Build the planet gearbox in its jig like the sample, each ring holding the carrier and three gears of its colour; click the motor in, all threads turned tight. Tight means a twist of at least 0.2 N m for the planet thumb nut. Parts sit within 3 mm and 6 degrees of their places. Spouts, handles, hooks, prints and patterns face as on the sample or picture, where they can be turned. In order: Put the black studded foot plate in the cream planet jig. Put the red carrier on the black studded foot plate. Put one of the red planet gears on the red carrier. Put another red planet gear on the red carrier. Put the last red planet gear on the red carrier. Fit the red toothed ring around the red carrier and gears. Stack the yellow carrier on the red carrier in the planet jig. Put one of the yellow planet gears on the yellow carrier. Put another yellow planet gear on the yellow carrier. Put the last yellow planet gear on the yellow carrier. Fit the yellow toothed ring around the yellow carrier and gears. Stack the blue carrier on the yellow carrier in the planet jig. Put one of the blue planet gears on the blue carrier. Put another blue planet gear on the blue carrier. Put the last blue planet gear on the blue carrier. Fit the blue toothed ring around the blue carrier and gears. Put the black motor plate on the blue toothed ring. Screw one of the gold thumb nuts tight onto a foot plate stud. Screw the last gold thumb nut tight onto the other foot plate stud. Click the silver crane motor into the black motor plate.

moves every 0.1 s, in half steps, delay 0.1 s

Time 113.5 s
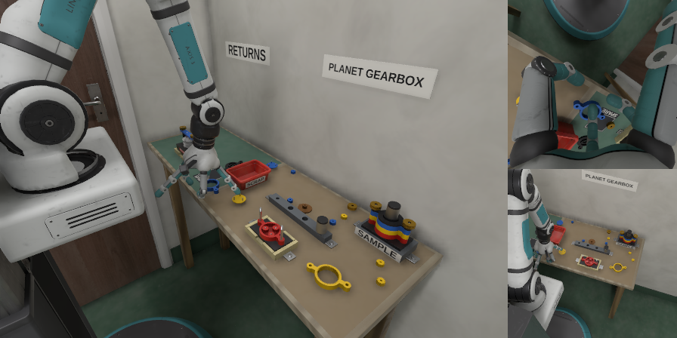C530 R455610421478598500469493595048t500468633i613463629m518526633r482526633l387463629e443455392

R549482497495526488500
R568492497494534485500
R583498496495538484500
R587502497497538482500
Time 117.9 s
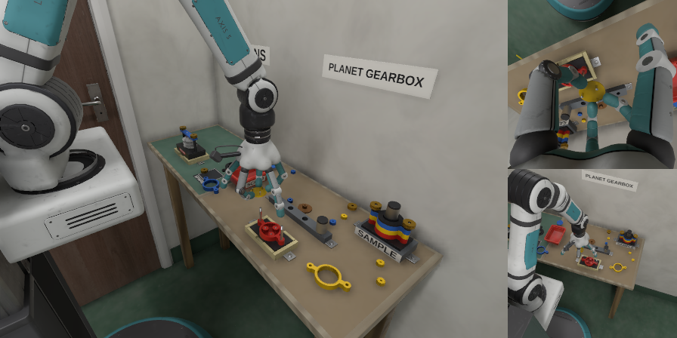C530 R500596394500600500565500576036t500474633i593470643m515521633r485521632l411471645e447450370

R525544456498528499500
R512554477498514499500i499500500m497497498
R503546490501506498500
R499528496501502498500
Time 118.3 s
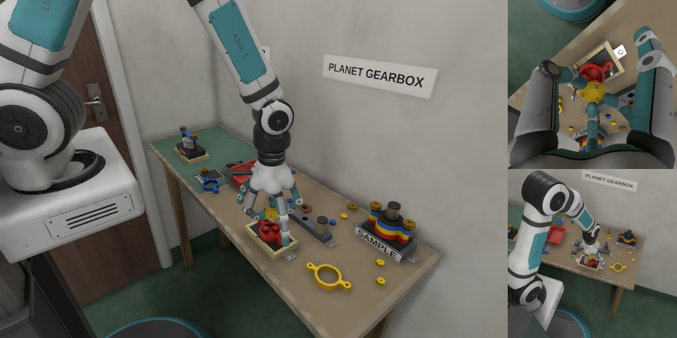C530 R507603381499600500582500557036t500474633i590471645m515521633r485521632l411471645e457454368

R499512497
hold
hold
R498498499
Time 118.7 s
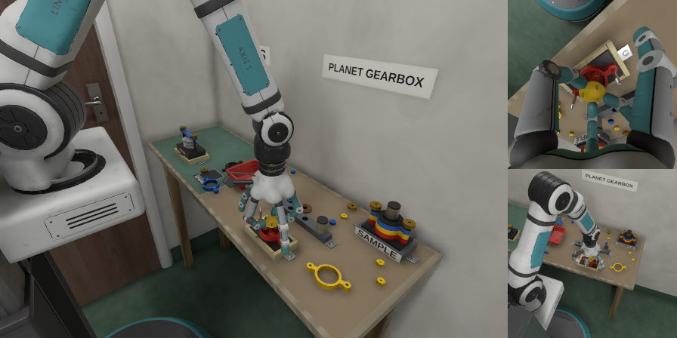C530 R507608380500600500583500556036t500474633i589471645m515521633r485521633l411471645e460456369

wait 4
R498500499500496500500
R496504499500490500500
R496508499500488500500
R496510499
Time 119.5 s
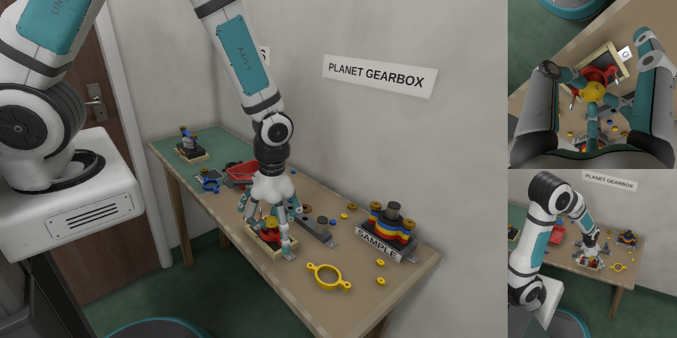C530 R507609381500600500581500559036t500474633i589471645m515521633r485521633l411471645e460457369

R498510499
R498510499
R499510497
R499510497
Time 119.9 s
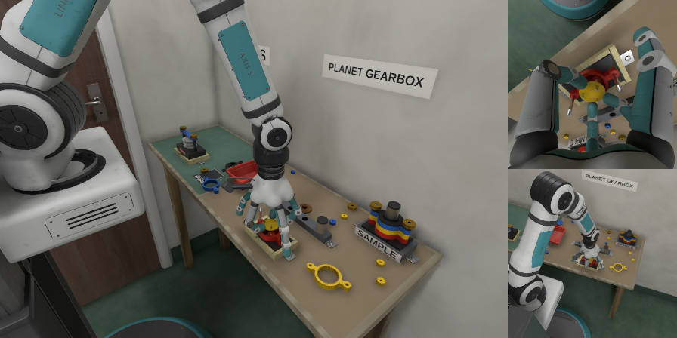C530 R507611381500600500579500561036t500474633i589471645m515521633r485521633l411471645e462458369

R499510497
R498510499
R498508499
hold
